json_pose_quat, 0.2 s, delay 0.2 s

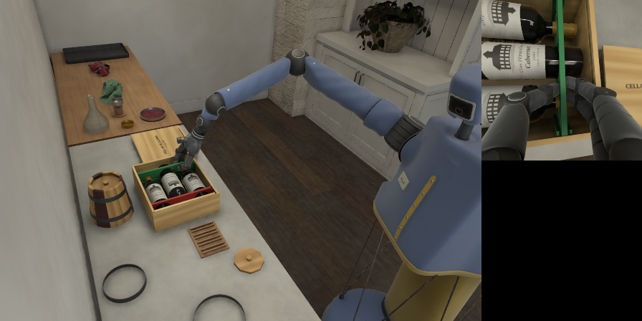R 978 -493 97, 46 0 -89, 27 -95 14, 3, tips 0 -13 176, 15 11 179, -15 13 177. Base. Camera 887 858 1101, -12 -80 -59, -99 11 5
{"arm": {"position": [0.978, -0.493, 0.097], "rotation": [0.037, 0.959, 0.152, 0.235], "gripper": 0.003, "thumb": [0.000, -0.013, 0.176], "index": [0.015, 0.011, 0.179], "middle": [-0.015, 0.013, 0.177]}, "base": [0.000, 0.000, 0.000]}

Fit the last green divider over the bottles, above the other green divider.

{"arm": {"position": [0.977, -0.491, 0.091], "rotation": [0.082, 0.957, 0.138, 0.243], "gripper": 0.000, "thumb": [0.000, 0.005, 0.168], "index": [0.015, -0.006, 0.170], "middle": [-0.015, -0.005, 0.169]}}
